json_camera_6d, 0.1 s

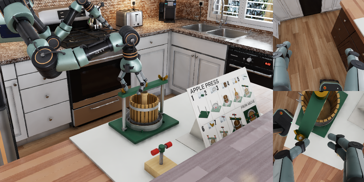R -17 -9 1206, 5 85 53, 93 15 -33, 43, tips 0 -30 146, 12 30 147, -12 30 147. L -190 -429 1855, 62 56 54, 35 41 -84, 126, tips 0 75 145, 12 -74 147, -12 -74 147. Base. Camera 746, 0 -91 -42
{"right": {"position": [-0.017, -0.009, 1.206], "rotation": [0.363, -0.512, 0.778, 0.930, 0.152, -0.334], "gripper": 0.043, "thumb": [0.000, -0.030, 0.146], "index": [0.012, 0.030, 0.147], "middle": [-0.012, 0.030, 0.147]}, "left": {"position": [-0.190, -0.429, 1.855], "rotation": [0.697, -0.715, -0.059, 0.355, 0.415, -0.838], "gripper": 0.126, "thumb": [0.000, 0.075, 0.145], "index": [0.012, -0.074, 0.147], "middle": [-0.012, -0.074, 0.147]}, "base": [0.000, 0.000, 0.000]}

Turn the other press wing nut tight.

{"right": {"position": [-0.039, -0.007, 1.205], "rotation": [0.357, -0.512, 0.781, 0.933, 0.150, -0.328], "gripper": 0.042, "thumb": [0.000, -0.030, 0.146], "index": [0.012, 0.030, 0.147], "middle": [-0.012, 0.030, 0.147]}, "left": {"position": [-0.191, -0.429, 1.852], "rotation": [0.696, -0.716, -0.060, 0.355, 0.415, -0.838], "gripper": 0.126, "thumb": [0.000, 0.075, 0.145], "index": [0.012, -0.074, 0.147], "middle": [-0.012, -0.074, 0.147]}, "base": [0.000, 0.000, -0.001]}
